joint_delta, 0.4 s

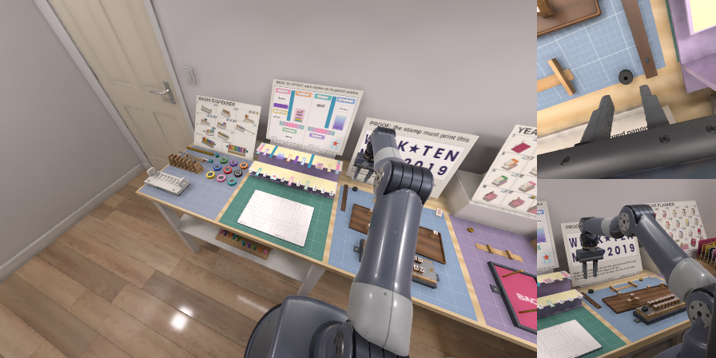R joints 2 69 28 0 83 3, 720 -22 80, 0 0 -100, 9 100 0, 36. Torso joints 465. Base. Camera 17 181 686, 65 24 -72, 35 -94 0

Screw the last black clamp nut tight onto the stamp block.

R501542535500424500464 B500500500
